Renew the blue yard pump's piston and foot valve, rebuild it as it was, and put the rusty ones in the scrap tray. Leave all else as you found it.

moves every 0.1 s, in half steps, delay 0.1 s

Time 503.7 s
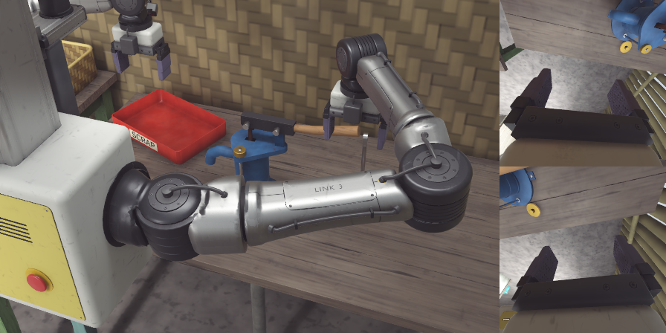C539 R542684503500600500593500462094e558649424 L432672556500600500593500462094e351638558

hold
B500500496
B500500485
B500500471
B500500457
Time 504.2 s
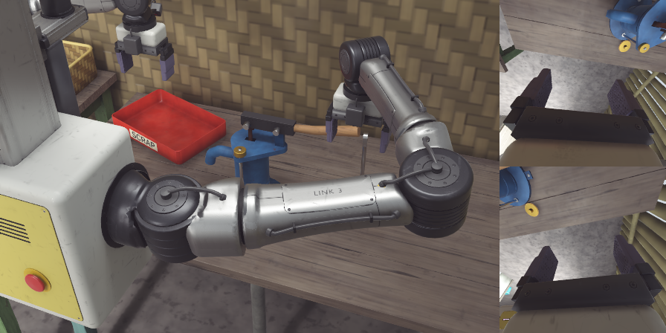C539 R544684499500600500591500460094e557649421 L436672556500600500592500460094e354638559

B500500446
B500500437
B500500431
B500500428
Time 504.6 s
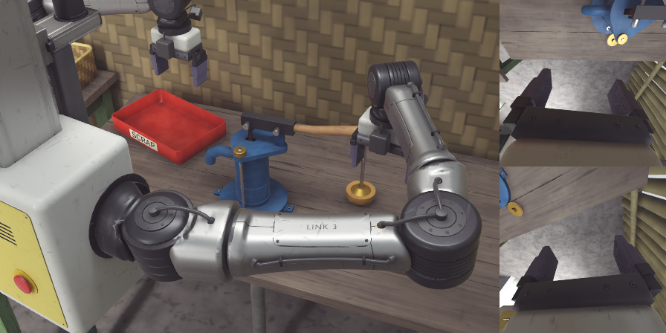C539 R553684474500600500583500444094e553649397 L456672549500600500583500445094e374638565

B500500428
B500500432
B500500438
B500500447
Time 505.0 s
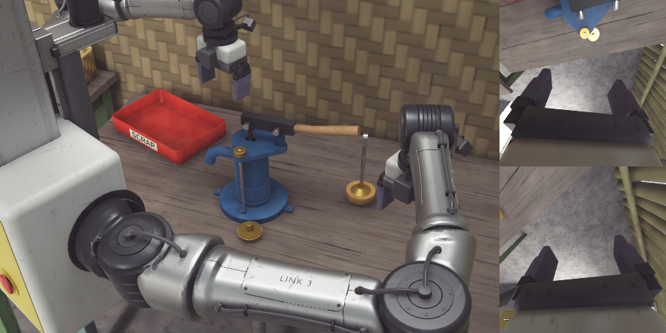C539 R558684442500600500569500428094e542649366 L480672535500600500569500428094e403638569

B500500458
B500500471
B500500485
hold
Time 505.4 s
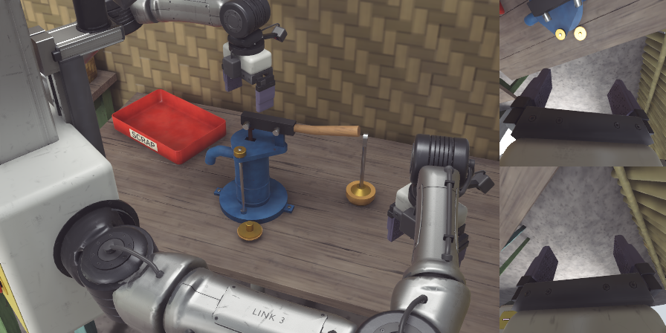C539 R558684424500600500561500420094e531649349 L491672526500600500561500420094e421638568

hold
hold
hold
L500502500500500500460
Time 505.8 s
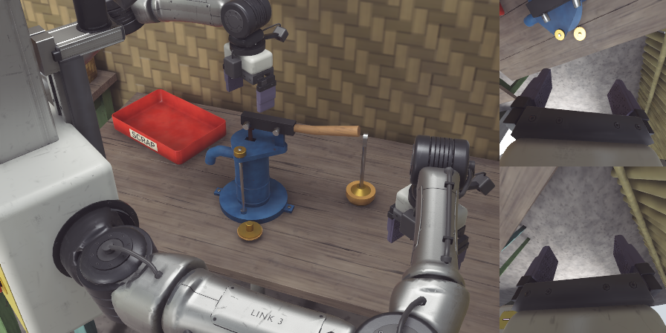C539 R558684424500600500561500420094e531649348 L491672526500600500561500420094e422638568

L499508510501496499460
L496516523504488498460
L491530543505478497500
L488546562510468495500
